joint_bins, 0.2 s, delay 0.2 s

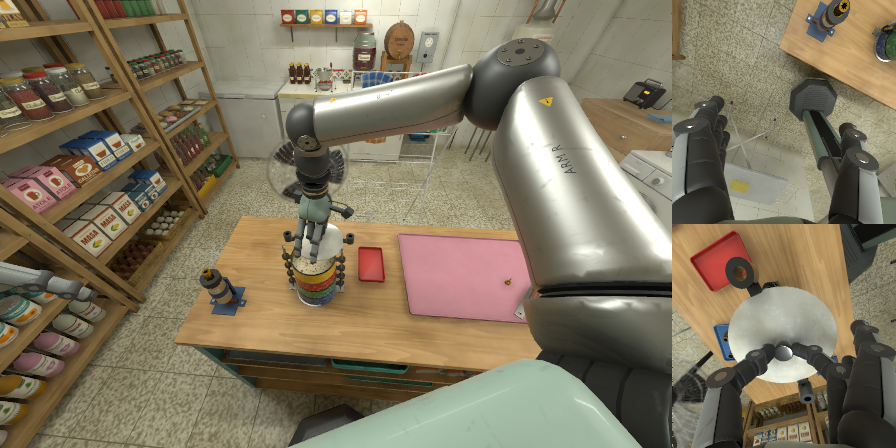R joints 116 19 -116 95 -71 23 23, 545 -92 296, -1 -1 -100, -78 63 0, 16, tips 0 -18 144, 23 80 144, 0 15 146, -23 78 145. L joints -2 134 17 124 -70 42 -131, 392 372 446, 0 0 -100, 0 -100 0, 126, tips 0 76 145, 23 -74 147, 0 -74 147, -23 -74 147. Torso joints 887. Base. Head -16 45. Camera 134 -21 756, 68 -20 -71, -28 -96 0

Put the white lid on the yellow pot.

126 126 128 126 128 127 129 2 128 128 128 128 128 128 128 128 128 128 128 128 128 128 128 128 128 128 128 255 128 128 128 128 128 128 128 128 128 128 128 128 128 128 128 128 128 128
